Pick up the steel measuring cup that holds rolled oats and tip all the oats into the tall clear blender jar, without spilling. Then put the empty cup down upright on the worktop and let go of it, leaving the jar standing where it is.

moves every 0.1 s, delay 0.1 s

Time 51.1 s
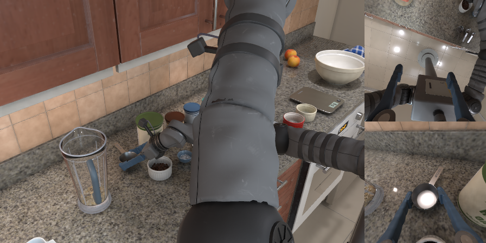C533 R446708502427564524531499595067e577662475 L526592374500600500558500581124e511564300

hold
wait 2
R500501500500500500532
hold
hold
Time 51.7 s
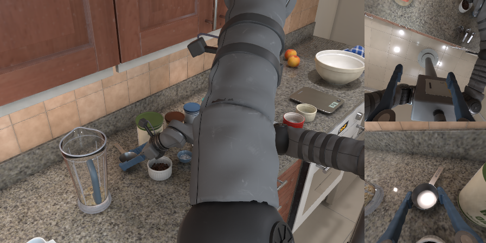C533 R446708502427564524531500595067e576662475 L526592374500600500558500581124e511564300

hold
hold
hold
R500498500
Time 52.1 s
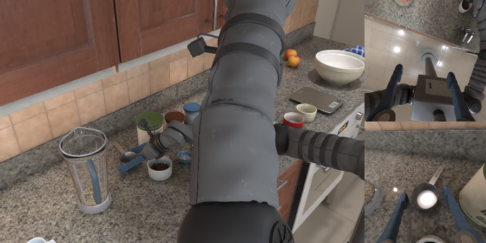C533 R446708502427564523531500595099e576662475 L526592374500600500558500581124e511564300

R500492500
R500484500
R501472500
R502462499
R503452499
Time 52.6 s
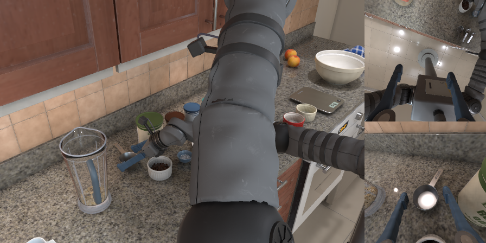C533 R446705502427564523531500595099e577661476 L526592374500600500558500581124e511564300

R504448499
R504446498
R504448498
R504455499
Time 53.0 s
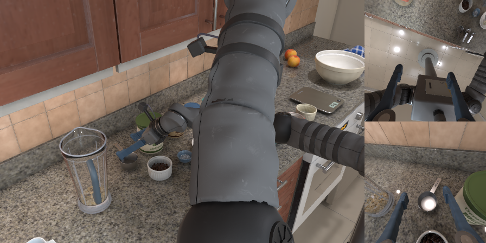C533 R447689501427564524531500595099e578653479 L526592374500600500558500581124e511564300

R503464499
R502477499
hold
hold
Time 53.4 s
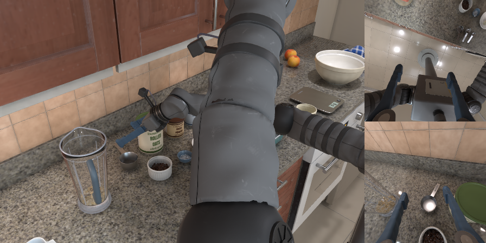C533 R448677501427564524531500595099e579646480 L526592374500600500558500581124e511564300

hold
hold
hold
hold
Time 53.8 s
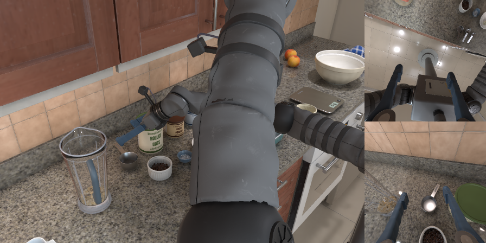C533 R448676501427564523531500595099e579646481 L526592374500600500558500581124e511564300

hold
hold
hold
hold
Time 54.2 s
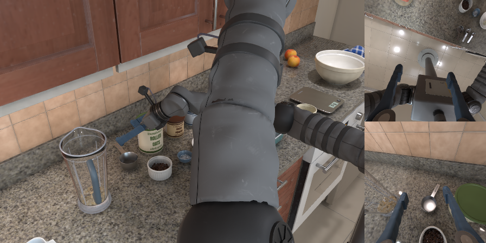C533 R448676501427564523531500595099e579646481 L526592374500600500558500581124e511564300

hold
